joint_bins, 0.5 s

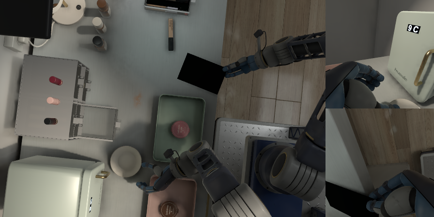R joints 110 66 23 116 42 37 19, 382 -449 2, 91 42 0, 0 0 -100, 0, tips 13 31 105, 18 43 106, 3 43 106, -11 43 102. L joints -44 44 5 123 89 -65 53, 629 -64 122, 81 -10 -57, -12 -99 0, 47, tips 13 -9 105, 17 -70 106, 3 -69 105, -10 -69 102. Torso joints 512. Camera 587 -232 1317, 0 -4 -100, -99 -11 0

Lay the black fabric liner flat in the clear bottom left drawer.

128 128 128 128 128 128 128 0 128 131 126 127 125 127 128 127 127 128 125 128 136 117 121 155 108 134 146 150 128 128 128 128 128 128 128 128 128 128 128 128 128
